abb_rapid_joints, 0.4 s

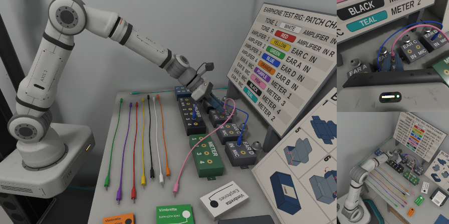R joints -21 27 99 -71 25 90, 728 164 874, 75 -14 -64, -17 -99 1, 10. Torso joints 293. Camera 640 -533 1281, -14 84 -53, 99 15 -1
MoveAbsJ [-21.4,26.7,99.0,-70.8,25.4,89.6], vmax, fine, tool0;
g_MoveTo 10.3;
Set_torso [292.5];

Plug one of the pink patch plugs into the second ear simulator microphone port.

MoveAbsJ [-21.3,26.5,98.6,-68.7,25.5,87.4], vmax, fine, tool0;
g_MoveTo 0.0;
